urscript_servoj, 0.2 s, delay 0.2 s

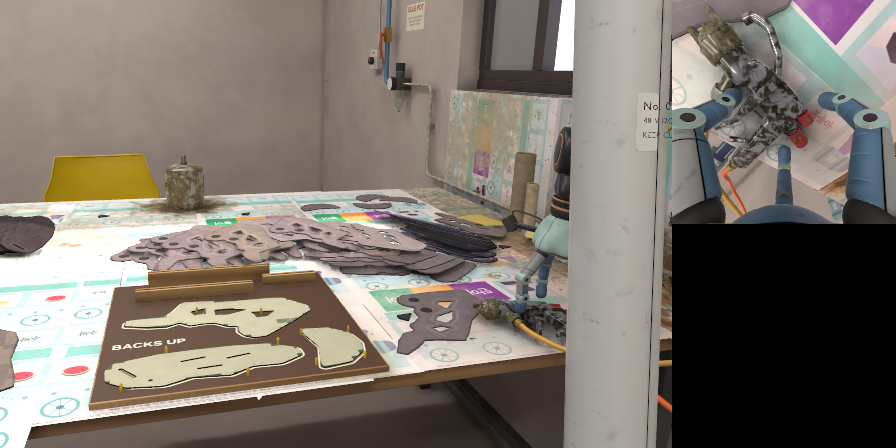R joints 9 26 112 13 30 54, 433 -54 32, 5 7 -100, 28 -96 -6, 94, tips 0 -60 147, 44 26 147, -46 27 147. Torso joints 187. Base. Camera -395 428 394, 96 -14 -26, -14 -99 2
servoj([0.1589, 0.4584, 1.9593, 0.2243, 0.5168, 0.9428])
rq_move(87)
set_thumb([0.000, -0.060, 0.147])
set_index([0.044, 0.026, 0.147])
set_middle([-0.046, 0.027, 0.147])
set_torso([0.187])
set_base([0.000, 0.000, 0.0000])

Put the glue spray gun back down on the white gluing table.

servoj([0.1628, 0.3296, 1.9431, 0.1824, 0.6598, 0.9894])
rq_move(96)
set_thumb([0.000, -0.053, 0.147])
set_index([0.046, 0.026, 0.147])
set_middle([-0.045, 0.026, 0.147])
set_base([0.000, 0.000, 0.0001])
